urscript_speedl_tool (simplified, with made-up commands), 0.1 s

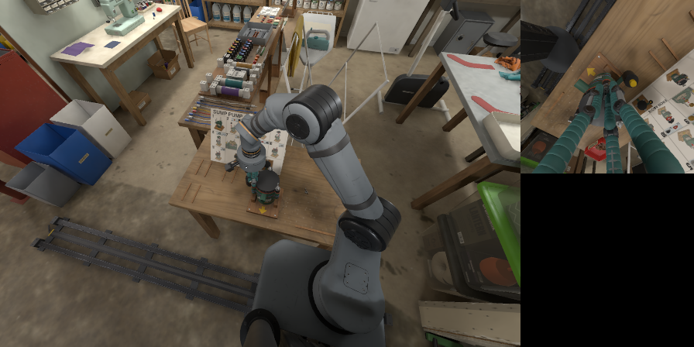R -30 702 413, 0 100 -1, -94 0 34, 15. Base. Head 15 57. Camera 915, 0 84 54, 100 0 0

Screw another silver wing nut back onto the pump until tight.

speedl(in_tool([-0.006, -0.005, 0.000, -0.02, -0.02, 2.13]), a=5)
rq_move(254)
set_base([0.000, 0.000, 0.00])
set_head([0.00, 0.00])
